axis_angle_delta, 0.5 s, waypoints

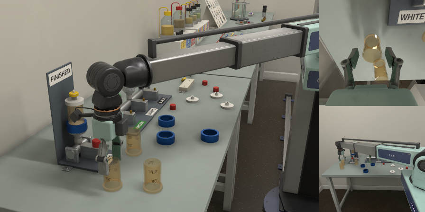R 817 -606 71, 0 0 -100, -100 1 0, 65. Base. Camera 1538 -229 560, -88 -30 -38, -32 95 0

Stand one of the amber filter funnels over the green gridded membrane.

position: 0.0 0.0 -0.1; gripper: 3.9
